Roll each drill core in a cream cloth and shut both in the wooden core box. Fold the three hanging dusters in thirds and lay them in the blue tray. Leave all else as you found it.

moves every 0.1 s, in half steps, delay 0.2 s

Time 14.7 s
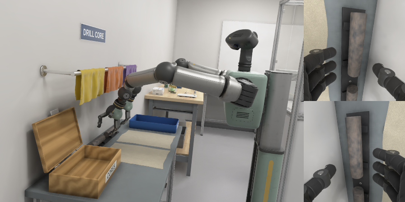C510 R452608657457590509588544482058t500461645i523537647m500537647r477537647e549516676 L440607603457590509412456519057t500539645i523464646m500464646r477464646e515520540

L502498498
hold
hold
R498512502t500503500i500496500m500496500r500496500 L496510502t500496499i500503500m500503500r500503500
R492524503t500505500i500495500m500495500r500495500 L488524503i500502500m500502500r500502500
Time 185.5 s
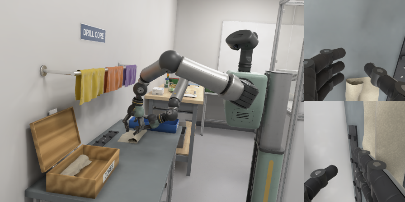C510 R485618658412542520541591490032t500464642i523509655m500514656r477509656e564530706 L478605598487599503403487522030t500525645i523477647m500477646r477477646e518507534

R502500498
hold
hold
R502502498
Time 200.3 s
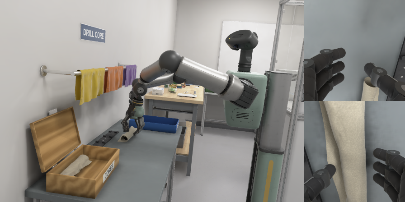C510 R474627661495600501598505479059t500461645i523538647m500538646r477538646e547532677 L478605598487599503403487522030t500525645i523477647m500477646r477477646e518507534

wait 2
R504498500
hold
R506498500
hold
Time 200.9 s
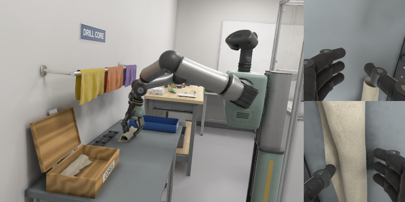C510 R474628661496600501598504479059t500461645i523538647m500538646r477538646e546534676 L478605598487599503403487522030t500525645i523477647m500477646r477477646e518507534

hold
hold
R504500500
R504502500
R504504500
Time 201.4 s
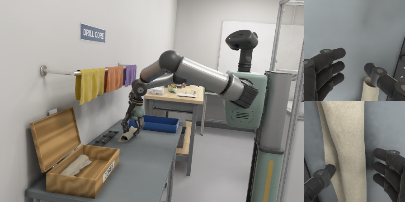C510 R474628661496600501598504479059t500461645i523538647m500538646r477538646e547534676 L478605598487599503403487522030t500525645i523477647m500477646r477477646e518507534

hold
R504502500
R504502500
R504504500
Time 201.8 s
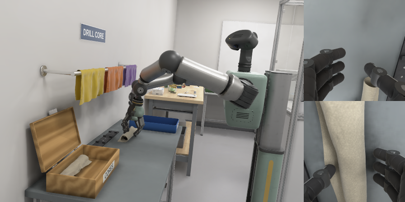C510 R474629662496600501598504479059t500461645i523538647m500538646r477538646e547534676 L477605598487599503403487522030t500525645i523477647m500477646r477477646e518507534

R504504498
R504504498
hold
R502502500
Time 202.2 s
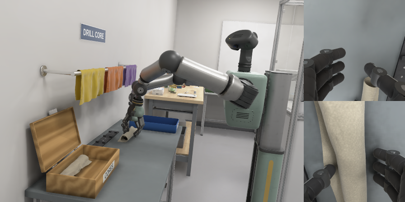C510 R474630662496600501598504479059t500460645i523538647m500538646r477538646e547535676 L478605598487599503403487522030t500525645i523477647m500477646r477477646e518507534

R502502500
R504502500
R504504500
hold
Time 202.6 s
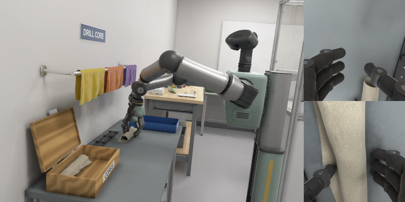C510 R474631662496600501598504479059t500460645i523538647m500538646r477538646e546535676 L478605598487599503403487522030t500525645i523477647m500477646r477477646e518507534

R504498500
hold
hold
hold
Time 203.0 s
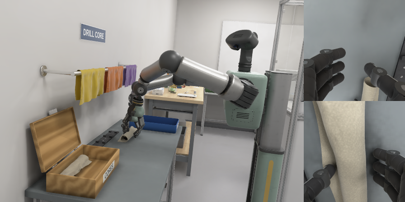C510 R474631662496600501598504479059t500460645i523538646m500538646r477538646e546535676 L478605598487599503403487522030t500525645i523477647m500477646r477477646e518507534

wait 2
Rt500502500i500498500m500498500r500498500
Rt500506500i500494500m500494500r500494500
Rt500509500i500491500m500491500r500491500
Rt500512500i500489500m500489500r500489500
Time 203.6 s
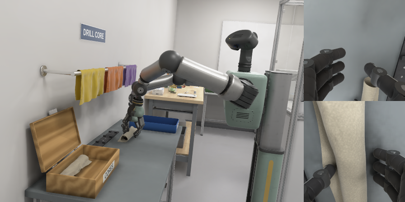C510 R474631662496600501598504479058t500461645i523537647m500537646r477537646e546535676 L478605598487599503403487522030t500525645i523477647m500477646r477477646e518507534

Rt500512500i500488500m500488500r500488500
Rt500512500i500488500m500488500r500488500
Rt500513500i500488500m500488500r500488500
R504500498t500509498i500496499m500496499r500496499
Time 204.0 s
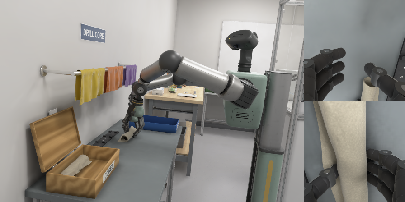C510 R474631662496600501598504479035t500472645i523525647m500525647r477525647e547535676 L477605598487599503403487522030t500525645i523477647m500477646r477477646e518507534

R504504498t500524491i500488496m500488496r500489496
Rt500536483i500482493m500482493r500482493
R504506498t500537482i500481493m500480493r500481493
Rt500535483
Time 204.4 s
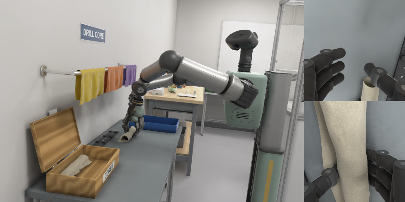C510 R474631662496600501598504479032t500473646i523522647m500523647r477523647e546535676 L478605598487599503403487522030t500525645i523477647m500477646r477477646e518507534

hold
Rt500534484
R502506500r500481494
hold
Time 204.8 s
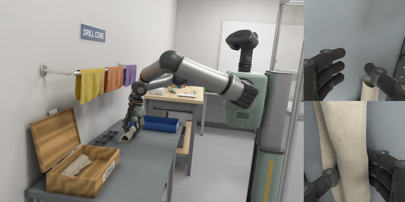C510 R474631661496600501598504479030t500475645i523523647m500523647r477523647e546536675 L478605598487599503403487522030t500525645i523477647m500477646r477477646e518507534

hold
hold
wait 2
R502504500
hold
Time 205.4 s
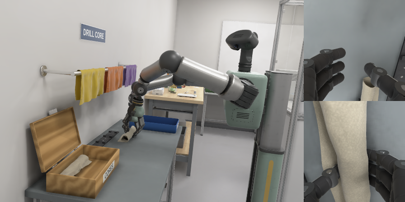C510 R474631661497600501598503479030t500475645i523523647m500523647r477523647e546536675 L478605598487599503403487522030t500525645i523477647m500477646r477477646e518507534

R502506500
hold
hold
hold
R502504500
hold
R502506500
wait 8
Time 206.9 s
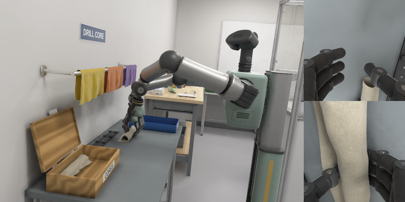C510 R474631661497600501598503479030t500475645i523523647m500523647r477522646e546536675 L478605598487599503403487522030t500525645i523477647m500477646r477477646e518507534

hold
hold
hold
hold
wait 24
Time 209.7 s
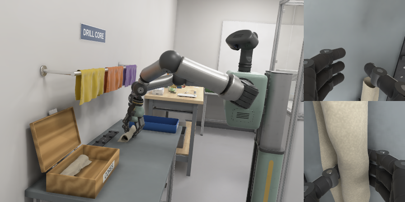C510 R474631661497600501598503479029t500475645i523523646m500523647r477522646e546536675 L478605598487599503403487522030t500525645i523477647m500477646r477477646e518507534

hold
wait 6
R506488500502500508500 L505490480502500506500
R510468499503500516500 L508482460503500510500
R514450495505500520500 L511478451503500512500
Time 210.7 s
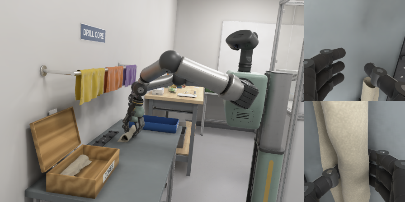C510 R474631661496600501598504479029t500476645i523523647m500522647r477522647e546536675 L478605598486599503404486522030t500525645i523477647m500477646r477477646e518507534

R517442491505498520500 L513476447503500514500
R521438491503498520500 L513476445503498516500
R521438491503498518500 L512478443503498514500
R521440489503498518500 L510478442503500514500
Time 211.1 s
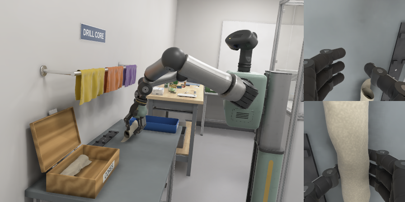C510 R477622661482598504596518480029t500476645i523523647m500523647r477522647e552530688 L479600587476597506405476522030t500525645i523477647m500477646r477477646e520504520

R523442487503498520500 L510476442503500516500
R523440487503498520500 L512476443503500516500e528492440
R523440489503498520500 L512476443503500514500e530494440
R523444489503498518500 L511478445503498514500
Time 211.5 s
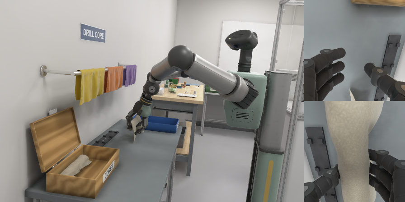C510 R481610658468594506593533482029t500476644i523523647m500523647r477522647e559523698 L481595575465593508409464520030t500525645i523477647m500477646r477477646e525502505

R521448491503500516500 L509480446501498514500
R519450491503500516500 L509480450501500514500
R519454491503498514500 L509482458503500512500
R512468495501498510500 L508488474
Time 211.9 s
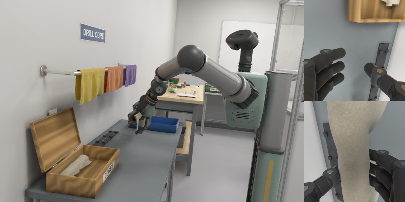C510 R484598656455589508587546483028t500477644i523523647m500523647r477522647e564518703 L482591563455589510413454519030t500525645i523477647m500477646r477477646e533502491

hold
hold
hold
hold
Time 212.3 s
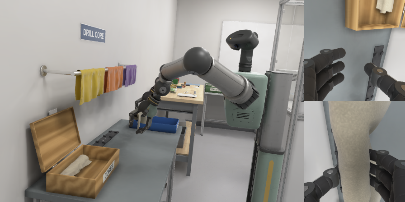C510 R486593655450586509585551485028t500477644i523523647m500523647r477522647e567516705 L483589558451587511415450518030t500525645i523477647m500477646r477477646e537504483

L504498498500500502500
R506494498
R504494498
hold
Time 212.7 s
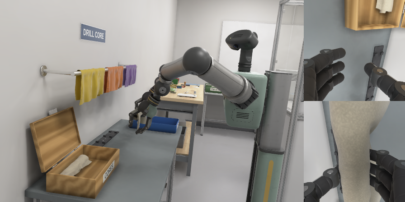C510 R486594655450586509585551485028t500477644i523523647m500523647r477522647e567516705 L483589558451587511415450518030t500525645i523477647m500477646r477477646e537504483

hold
hold
hold
hold
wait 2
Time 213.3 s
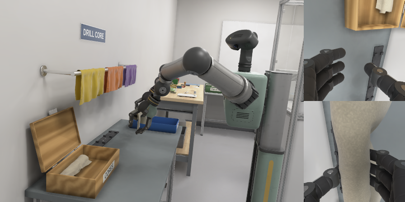C510 R486594655450586509585551485027t500478644i523523647m500523647r477522647e567516705 L483589558451587511415450518030t500525645i523477647m500477646r477477646e537504483

B500501500
B500502500
B500503500
B501505500
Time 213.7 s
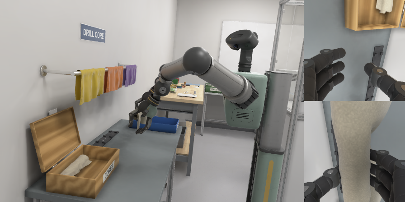C510 R486594655450586509585551485027t500478644i523523647m500523647r477522647e567516705 L483589558451587511415450518030t500525645i523477647m500477646r477477646e537504483

B501506500
B501506500
B501507500
B501508500
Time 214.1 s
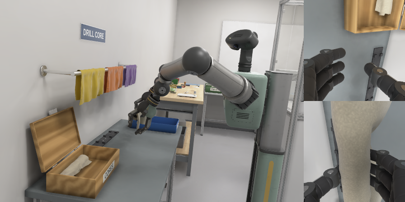C510 R485594653450586509585551485027t500478644i523523647m500523647r477522647e566516703 L482589556451587511415450518030t500525645i523477647m500477646r477477646e536504482

B501509500
Rt500530486 B501510500
B501510500
B501510500
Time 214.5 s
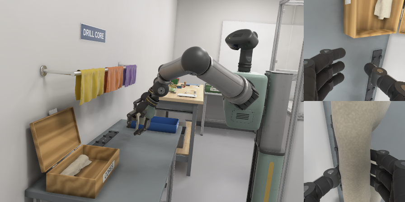C510 R484594650450586509585551485027t500478644i523523647m500523647r477522647e565516700 L481589553451587511415450518030t500525645i523477647m500477646r477477646e535504478

B501511500
B501511500
B501510500
B501510500
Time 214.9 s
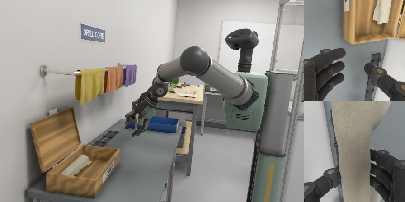C510 R482594645450586509585551485027t500478644i523523647m500523647r477522647e563516696 L479589548451587511415450518030t500525645i523477647m500477646r477477646e533504474

B501510500
B501509500
B501508500
B501508500
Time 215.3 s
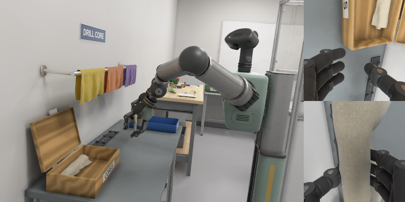C510 R481594641450586509585551485027t500478644i523523647m500523647r477522647e562516691 L478589544451587511415450518030t500525645i523477647m500477646r477477646e532504470

B501507500
B500506500
B500505500
B501504500
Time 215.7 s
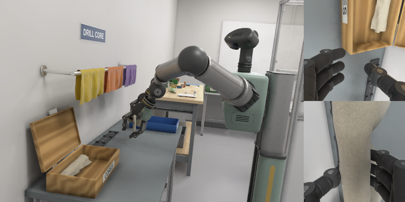C510 R479594638450586509585551485026t500478644i523523647m500523647r477522647e560516688 L476589541451587511415450518030t500525645i523477647m500477646r477477646e531504467

hold
B500501500
hold
B500501500
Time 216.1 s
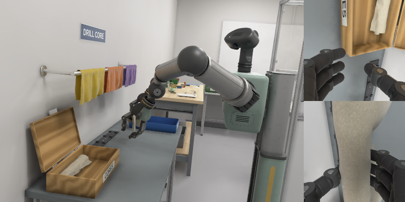C510 R479593636450586509585551485026t500478644i523523647m500523647r477522647e560516687 L476589540451587511415450518030t500525645i523477647m500477646r477477646e530504465

B500502500
B500504500
B501505500
B501506500
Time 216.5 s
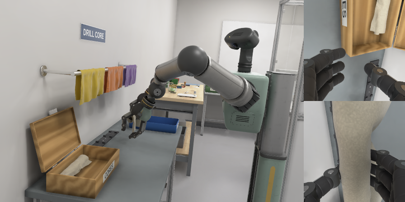C510 R479593636450586509585551485026t500479644i523523647m500523647r477521647e560516686 L476589539451587511415450518030t500525645i523477647m500477646r477477646e530504464

B501507500
B501508500
B501509500
B501509500
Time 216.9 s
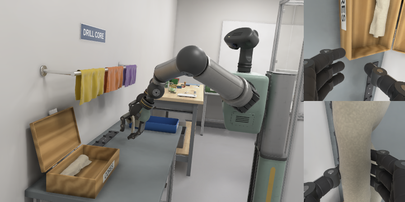C510 R478594633450586509585551485026t500479644i523523647m500523647r477521647e559516684 L475589537451587511415450518030t500525645i523477647m500477646r477477646e529504462

B501510500
B501510500
B501510500
B501510500
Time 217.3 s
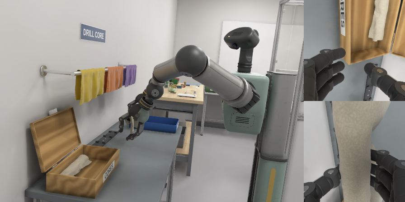C510 R476594629450586509585551485026t500479644i523523647m500523647r477521647e557516680 L473589533451587511415450518030t500525645i523477647m500477646r477477646e528504458

B501511500
B501510500
B501509500
B501509500
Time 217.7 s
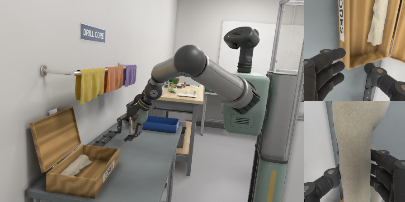C510 R475594625450586509585551485026t500479644i523523647m500523647r477521647e556516675 L472589528451587511415450518030t500525645i523477647m500477646r477477646e526504454

B501509500
B501508500
B501506500
B500505500
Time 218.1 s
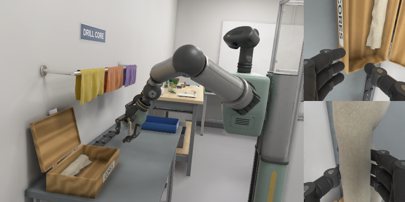C510 R473594621450586509585551485026t500479644i523523647m500523647r477521647e554516672 L470589525451587511415450518030t500525645i523477647m500477646r477477646e525504450

B500504500
B500503500
hold
B500501500
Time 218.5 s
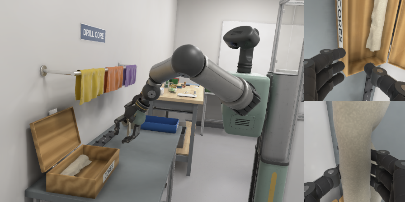C510 R473593619450586509585551485026t500479644i523523647m500523647r477521647e554516670 L470589523451587511415450518030t500525645i523477647m500477646r477477646e524504448

B501501500
B501502500
B500503500
B500505500
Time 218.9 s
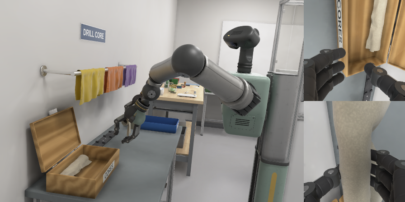C510 R472593619450586509585551485026t500479644i523523647m500523647r477521647e553516669 L470589522451587511415450518030t500525645i523477647m500477646r477477646e524504447

B501506500
B501507500
B501508500
B501509500
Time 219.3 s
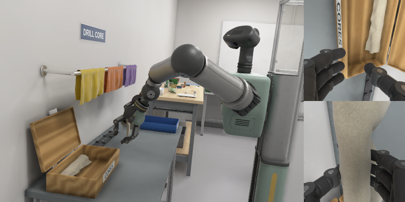C510 R472593617450586509585551485026t500479644i523523647m500523647r477521647e553516667 L469589520451586511415450518030t500525645i523477647m500477646r477477646e523504446

B501509500
B501509500
B501510500
B501510500
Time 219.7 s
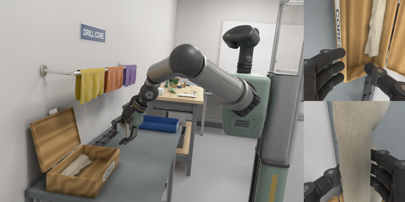C510 R470594613450586509585551485026t500479644i523523647m500523647r477521647e551516664 L467589516451587511415450518030t500525645i523477647m500477646r477477646e522504442

B501511500
B501511501
B501510500
B501509500
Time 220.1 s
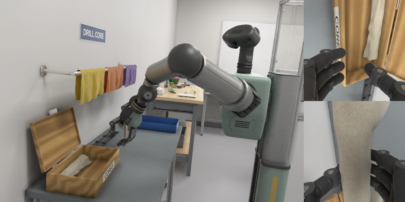C510 R469594609450586509585551485026t500479644i523523647m500523647r477521647e550516659 L466589512451587511415450518030t500525645i523477647m500477646r477477646e520504438

B501509500
B501508500
B501507500
B501507500
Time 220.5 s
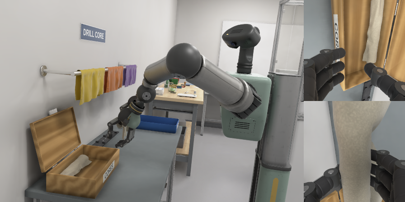C510 R467594605450586509585551485026t500479644i523524647m500523647r477521647e548516655 L464589508451587511415450518030t500525645i523477647m500477646r477477646e519504434

B500506500
B500504500
B500503500
hold
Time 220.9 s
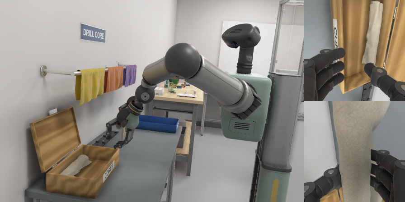C510 R466594602450586509585551485026t500479644i523524647m500523647r477521647e547516653 L463589505451587511415450518030t500525645i523477647m500477646r477477646e518504431

B500501500
B501501500
B501502500
B500504500
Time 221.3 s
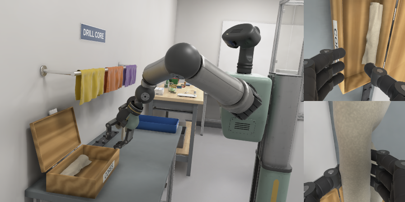C510 R466594602450586509585551485026t500479644i523524647m500523647r477521647e547516652 L463589505451587511415450518030t500525645i523477647m500477646r477477646e518504430

B500505500
B501506500
B501507500
B501508500
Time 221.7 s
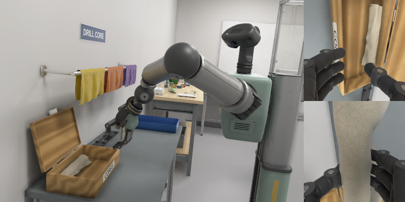C510 R466593600450586509585551485026t500479644i523524647m500523647r477521647e546516650 L463589503451587511415450518030t500525645i523477647m500477646r477477646e517504429

B501509500
B501510500
B501510500
B501510500
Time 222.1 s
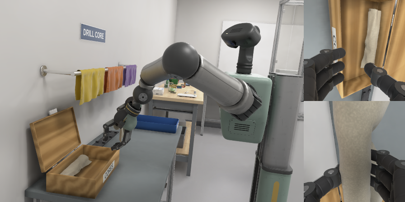C510 R464594597450586509585551485026t500479644i523524647m500523647r477521647e545516647 L461589500451587511415450518030t500525645i523477647m500477646r477477646e516504426

B501510500
B501510500
B501510500
B501509500
